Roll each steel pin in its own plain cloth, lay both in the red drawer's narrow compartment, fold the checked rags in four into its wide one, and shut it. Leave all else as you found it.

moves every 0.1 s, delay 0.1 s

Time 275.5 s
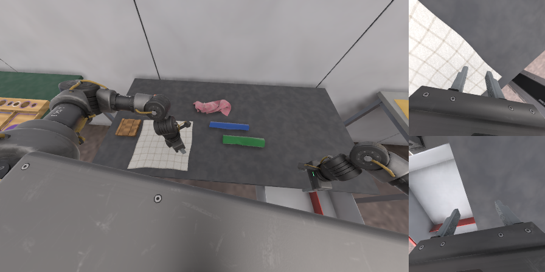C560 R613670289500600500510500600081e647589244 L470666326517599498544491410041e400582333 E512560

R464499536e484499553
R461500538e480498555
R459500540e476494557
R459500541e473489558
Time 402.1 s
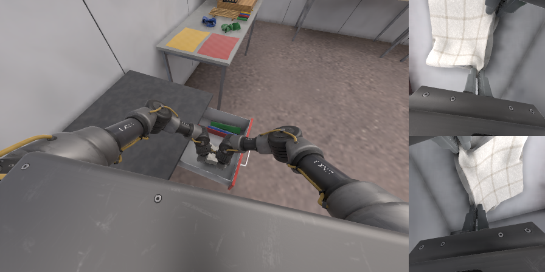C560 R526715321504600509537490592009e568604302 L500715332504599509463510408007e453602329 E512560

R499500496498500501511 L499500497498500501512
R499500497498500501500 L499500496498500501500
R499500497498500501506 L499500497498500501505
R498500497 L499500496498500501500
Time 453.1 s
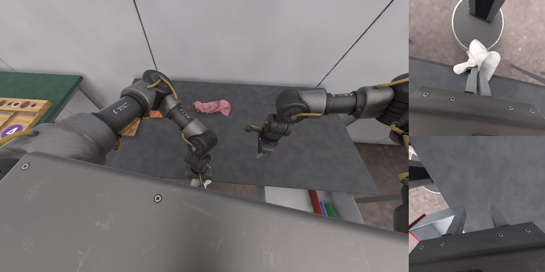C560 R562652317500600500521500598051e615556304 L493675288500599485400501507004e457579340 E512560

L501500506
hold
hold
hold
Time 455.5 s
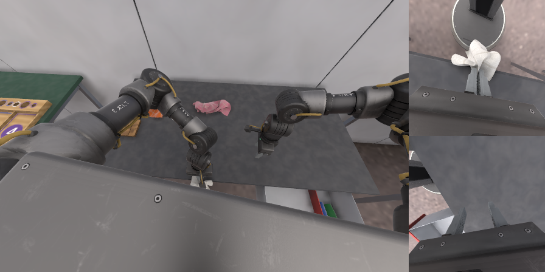C560 R562652317500600500521500598051e615556304 L494675289500599486400501507004e457579340 E512560

hold
hold
hold
hold
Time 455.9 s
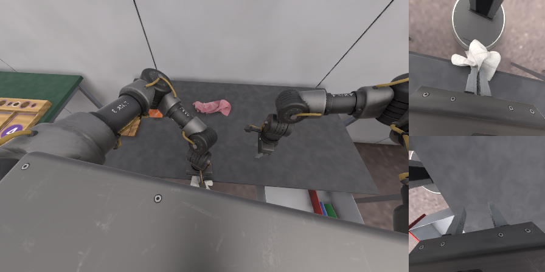C560 R562652317500600500521500598051e615556304 L494675289500599486400501507004e457579340 E512560

hold
hold
hold
hold
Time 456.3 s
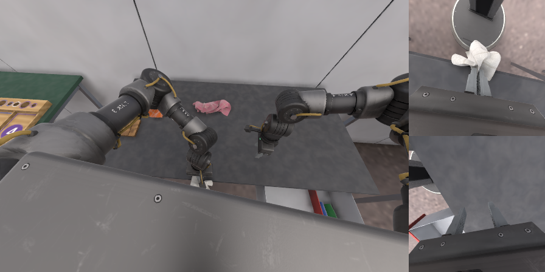C560 R562652317500600500521500598051e615556304 L494675289500599486400501507004e457579340 E512560

hold
hold
hold
hold
L500488501
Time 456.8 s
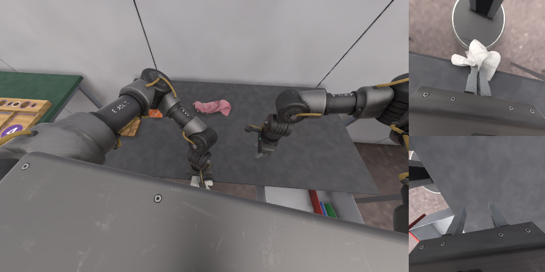C560 R562652317500600500521500598051e615556304 L494675289500599486400501507004e457579340 E512560

L500477502
L500474503
L500481505
L501488512e497483505
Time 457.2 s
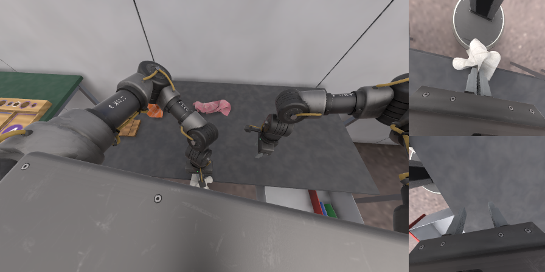C560 R562652317500600500521500598051e615556305 L494666291500599486400501507004e457572342 E512560

L502494520
L503497525
L503499524
L503502517501499500500
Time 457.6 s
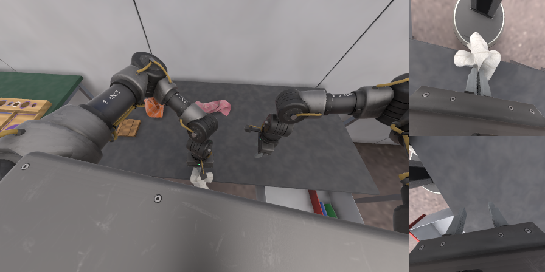C560 R562652317500600500521500598051e615556304 L495665299499599485400501507004e454568344 E512560

L502506509502499500500
L502512503502500500500
L501517502502500500500
L501522502502500500500
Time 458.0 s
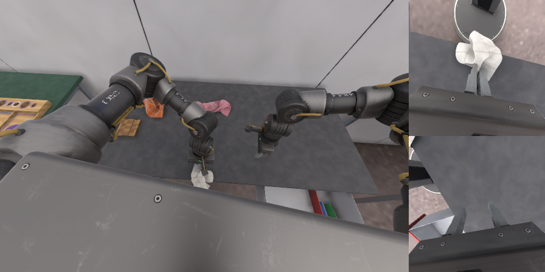C560 R562652317500600500521500598051e615556305 L496669302499599488400500507004e454570343 E512560

L500524501
L500517501502500499500
hold
L500501500
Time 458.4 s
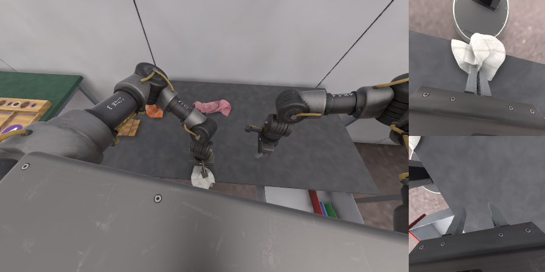C560 R562652317500600500521500598051e615556304 L496675302500599490400501507004e454576342 E512560

hold
hold
hold
hold
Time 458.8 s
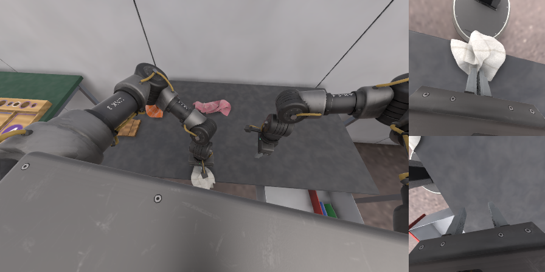C560 R562652317500600500521500598051e615556304 L496675302500599490400501507004e454576342 E512560

hold
hold
hold
hold
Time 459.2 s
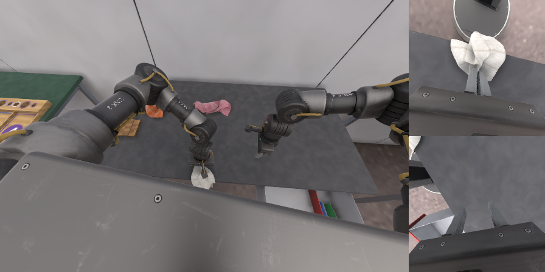C560 R562652317500600500521500598051e615556305 L496675302500599490400501507004e454576342 E512560

hold
hold
hold
hold
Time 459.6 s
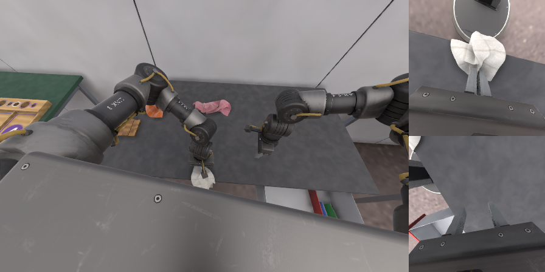C560 R562652317500600500521500598051e615556304 L496675302500599490400501507004e454576342 E512560

hold
hold
hold
hold
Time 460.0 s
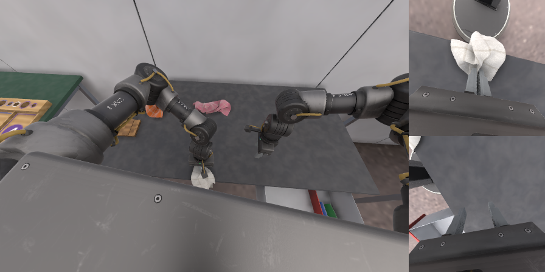C560 R562652317500600500521500598051e615556304 L496675302500599490400501507004e454576342 E512560

hold
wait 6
L501502505
L501503511501500500500
L502504516
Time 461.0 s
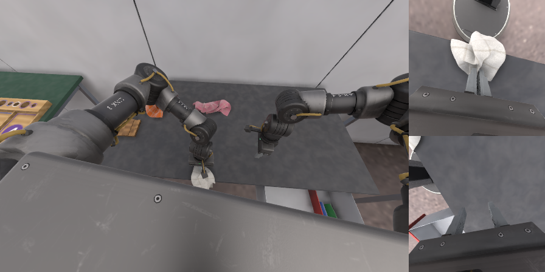C560 R562652317500600500521500598051e615556305 L496676303500599490400501507004e454576342 E512560

L502504517502500500500
L502504518502499500500
L502503519502499500500
L502501520502500500500
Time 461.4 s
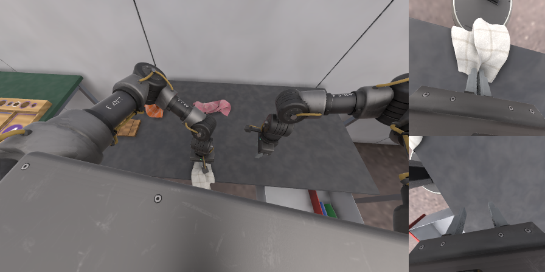C560 R562652317500600500521500598051e615556304 L497677309500600492400500507004e453575342 E512560

L503501521502500500500e500493502
L503500523502500500500
L503500524502500500500
L503500525502500499500
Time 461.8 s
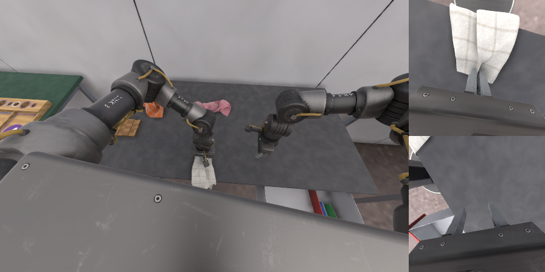C560 R562652317500600500521500598051e615556305 L498678318500600494400500507004e452573343 E512560

L503501525502500499500
L503501528
L504500529502499500500
L504500531502499500500
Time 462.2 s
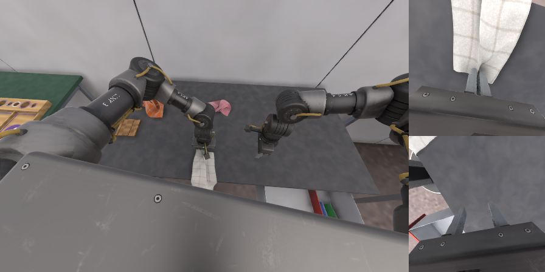C560 R562652317500600500521500598051e615556305 L499678328501600496400501507004e452571343 E512560

L504500531503500500500
L504500532
L504500530502500500500
L503500520
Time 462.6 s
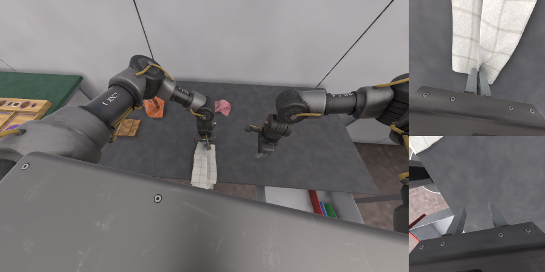C560 R562652317500600500521500598051e615556305 L501678340500600499400500507004e453570343 E512560

L501500509
hold
hold
hold
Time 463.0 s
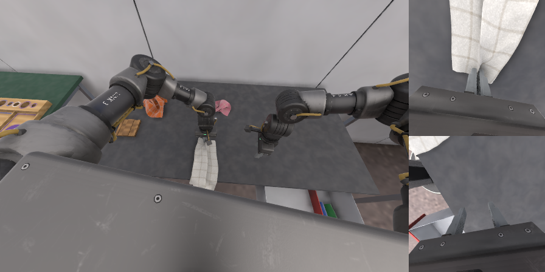C560 R562652317500600500521500598051e615556304 L501678344500600500400500507004e453570343 E512560

hold
hold
hold
hold
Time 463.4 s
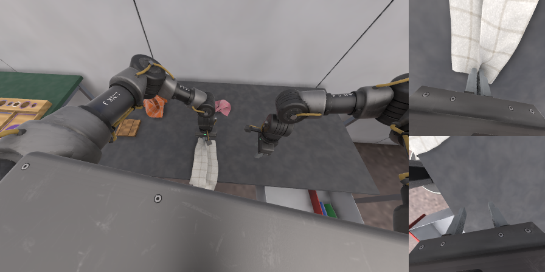C560 R562652317500600500521500598051e615556304 L501678344500600500400500507004e453570343 E512560

hold
L500500502
L502500512e504496500
L503500523501500500500
L504500531502500500500
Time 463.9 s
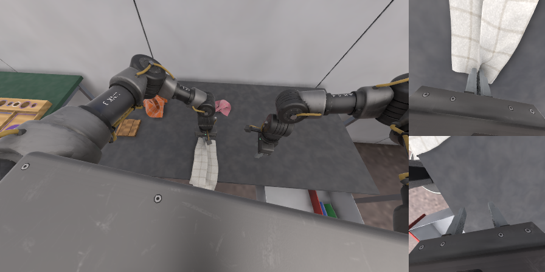C560 R562652317500600500521500598051e615556305 L502678347500600500400500507004e455569343 E512560

L503500533
L503500533502500500500
L503500532502500499500
L503500531
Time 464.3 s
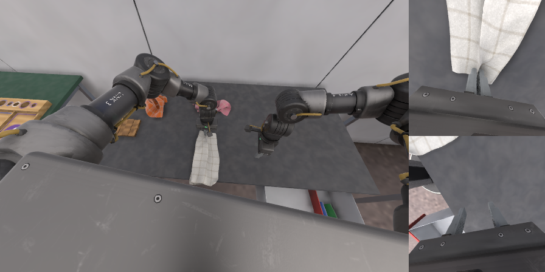C560 R562652317500600500521500598051e615556304 L503678359500600502400500507004e458570342 E512560

L503501531502499500500
L504501532
L504501530502500500500
L503502522500500500500
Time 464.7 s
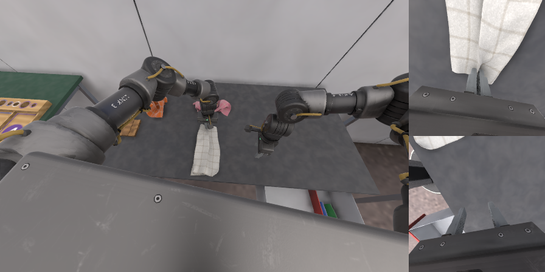C560 R562652317500600500521500598051e615556305 L504679371501600503400500507004e464572340 E512560

L501504511499500500500
L500505504497500500500e511513492
L500505502497500500500e511514492
L500504502e509512492
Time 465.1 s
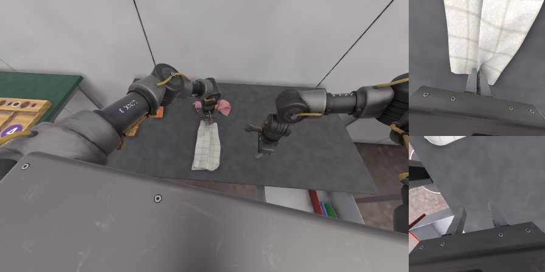C560 R562652317500600500521500598051e615556305 L505680376501600501400501507004e469576337 E512560

L500504501499500500514e505508495
L500504500500500500505e502505497
L499504500500500500511e501503499
Le500502500
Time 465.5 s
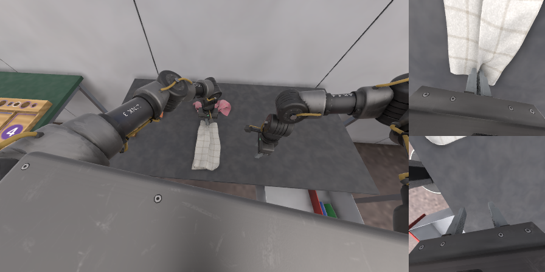C560 R562652317500600500521500598051e615556305 L505681377501600500400501507015e470578336 E512560

L500503500500500500513
hold
L499503500500500500508
hold
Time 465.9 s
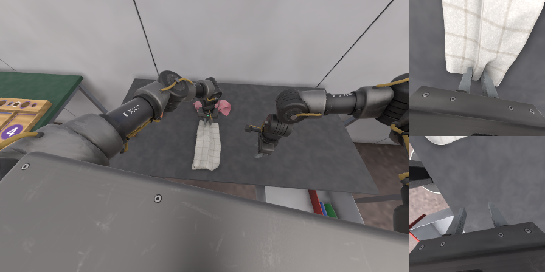C560 R562652317500600500521500598051e615556305 L505681377501600500400501507029e471578336 E512560

L498503500500500500507
hold
L499503500500500500508
hold
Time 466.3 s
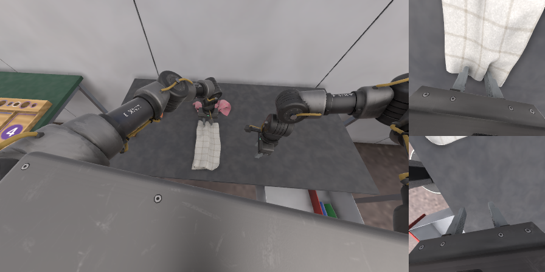C560 R562652317500600500521500598051e615556305 L505681377501600499400501507043e471578336 E512560

L499503500500500500508
hold
hold
hold
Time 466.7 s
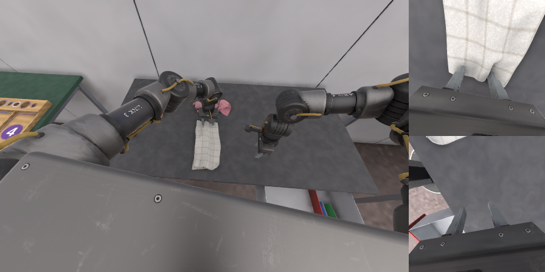C560 R562652317500600500521500598051e615556305 L505681377500600499400500507052e471578336 E512560

hold
R497501500500495500500 L499500499
R493502499500489500500 L499497499
R490503498500485500500 L499494500
R489502498500485500500 L499492501
R489503498500485500500 L500492500
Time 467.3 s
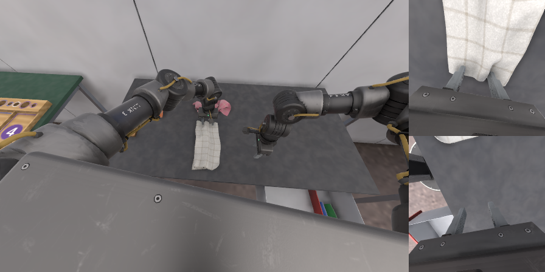C560 R559652316500600500506500600051e612556306 L505679376500600499400500507053e469576337 E512560

R489503498500486500500 L500494499
R488504498500486500500 L500496500
R487504498500485500500 L500497500
R485505498500483500500
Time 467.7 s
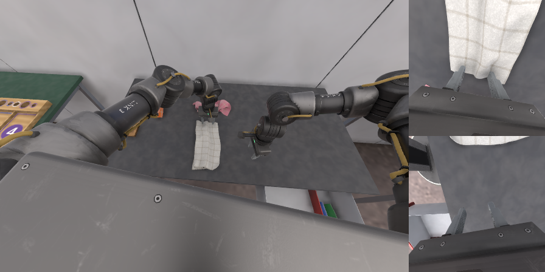C560 R555654316500600500487500599051e608558309 L505677376501600499400501507053e468575338 E512560

R483505498500482500500 L501498500500500500497
R481505498500481500500 L503499500500500500497
R479505498500481500500 L505499500
R478505498500481500500e476500510 L506500500
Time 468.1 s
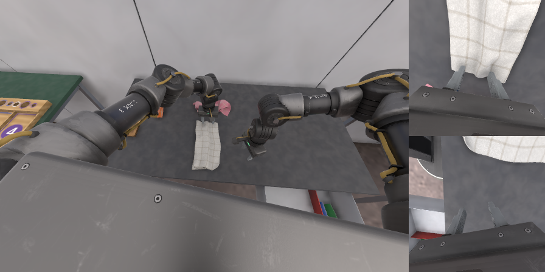C560 R548656315500600500463500593051e601559312 L505676376501600499400501507050e469575338 E512560

R476505498501481500497 L507499499
R475505499501481500500 L508499499
R474506498500481500500 L508499499
R474507498500481500500 L509500499
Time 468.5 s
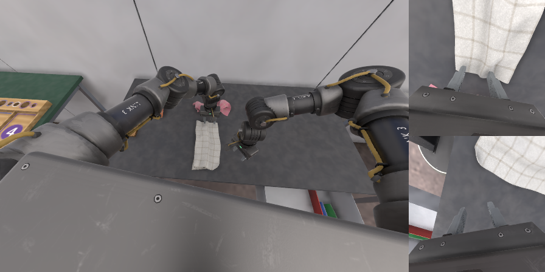C560 R539658314500600500441500580048e591560315 L508676376501600499400501507050e473575336 E512560

R474508498500480500500 L509500499501500500497
R474509499500480500500 L508500500
R474509499500481500500 L507499500
R475509498500481501500 L507500499
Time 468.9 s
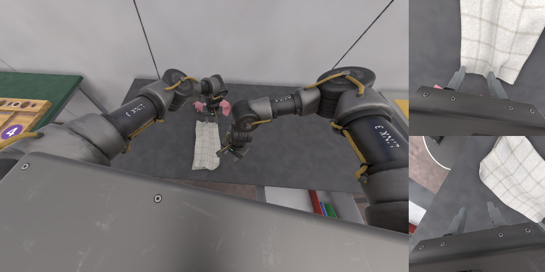C560 R529661314500600500421500562048e580563317 L511676376501600500400501507047e476576334 E512560

R477510498500481501500 L505500500
R479511498500481500500 L505500500
R481513498501481500500
R483516498501481500500 L501501500
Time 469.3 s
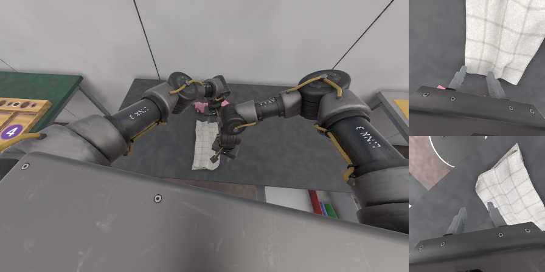C560 R520665313500600499408500540048e571566318 L514676376501600500400501507047e479577332 E512560

R485520497500481500500 L500503500
R486525497500481500500 L500506500
R489527498500482500500 L500507500
R493519499501488501500e488509498 L500505499
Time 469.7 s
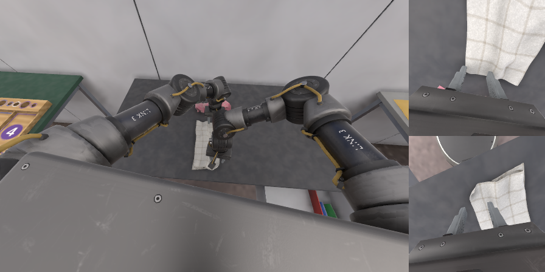C560 R514674312500600500401500515048e564572317 L514678376501600500400501507047e481579331 E512560

Re495501500
R500501500500499500500 L500500500
hold
R500500500500500500500
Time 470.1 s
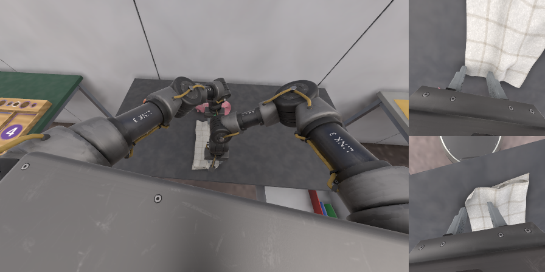C560 R513677312500600500400500507048e562572317 L514678376501600500400501507047e481579330 E512560

hold
hold
R500503499 L499502500
R499507498 L499503500
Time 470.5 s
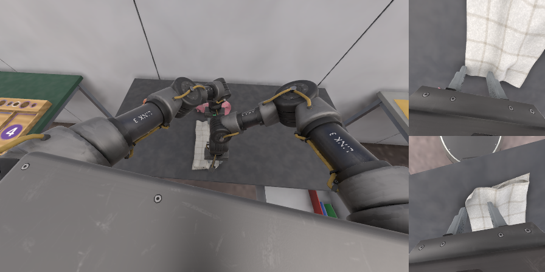C560 R513677312499600500400499507048e563572317 L514679376501600500400501507047e481580330 E512560

R499508497 L499504500
R499508498 L500504500
R500506499e501507498 L500505500
R500505500500500500497e503510497 L501505499
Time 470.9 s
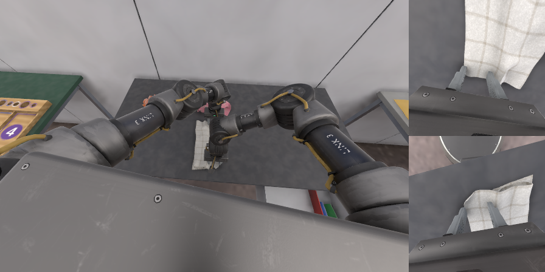C560 R512680311500600500400500507048e562575316 L513680376501600500400501507047e482582329 E512560

R500503500500500500496
hold
L500502500
hold
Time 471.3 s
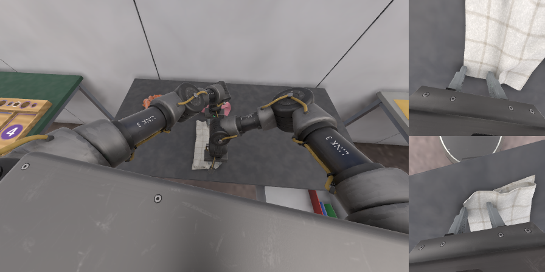C560 R512681311500600500400500507044e563577316 L514681376500600500400500507047e483583328 E512560

hold
R500501500500500500503
hold
hold
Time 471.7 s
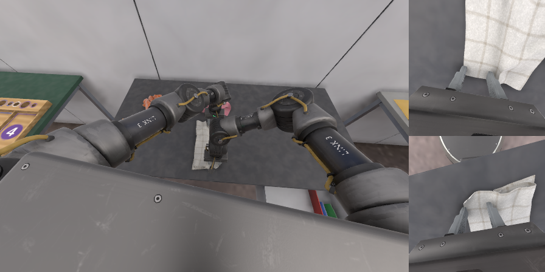C560 R512681311500600500400500507047e563577316 L514681376500600500400500507047e483583328 E512560

R500501500500500500497
hold
hold
R500501500500500501497 L500502500499500500493
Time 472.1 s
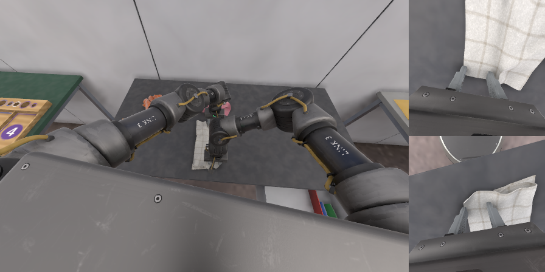C560 R512681311500600500400500507044e563577316 L514681376500600500400500507047e483583328 E512560

hold
hold
hold
R500501500500500500494 L500502500500500499495
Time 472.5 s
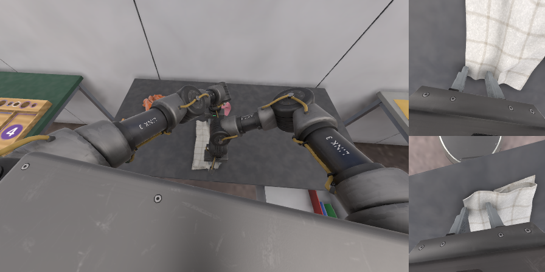C560 R512681311499600500400499507041e563577316 L513681376500600500400500507040e484583327 E512560

hold
hold
hold
R500501500499500500495 L500502500500500500495
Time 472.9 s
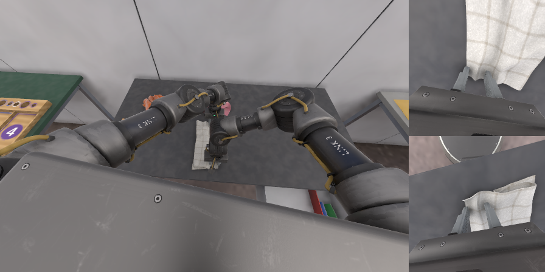C560 R513681311500600500400500507035e563577316 L514681376501600500400501507035e484583327 E512560

hold
hold
hold
R500501500500500500495 L500502499500500500495
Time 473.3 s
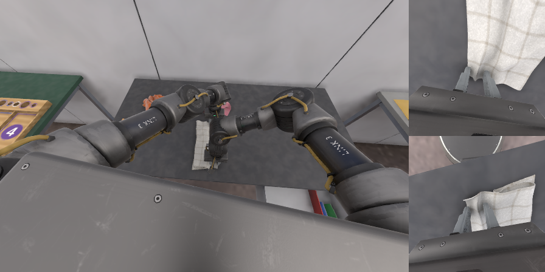C560 R513681311500600500400500507030e563577316 L514681376500600500400500507030e484583327 E512560

hold
hold
hold
R500501500500500500495 L500502500500500500495
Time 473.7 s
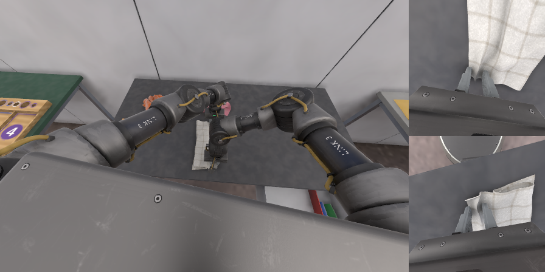C560 R513681311500600500400500507025e563577316 L514681376500600500400500507025e484583327 E512560

hold
hold
hold
R500501500500500501494 L500502499500501500494
